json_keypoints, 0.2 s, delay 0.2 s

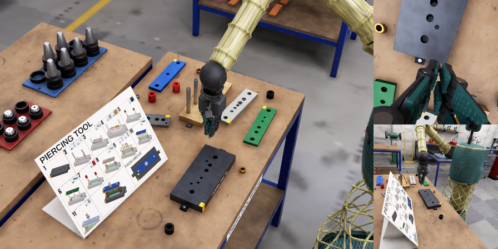R 706 -59 120, -1 -1 -100, 93 -38 -1, 7. Base. Camera 651 1275 1387, 8 -73 -68, -99 -10 0
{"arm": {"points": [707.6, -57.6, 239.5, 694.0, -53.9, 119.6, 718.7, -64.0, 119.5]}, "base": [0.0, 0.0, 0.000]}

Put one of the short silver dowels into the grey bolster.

{"arm": {"points": [705.6, -1.3, 207.1, 695.5, 2.2, 87.2, 714.4, -5.5, 87.1]}, "base": [0.3, 0.0, 0.000]}
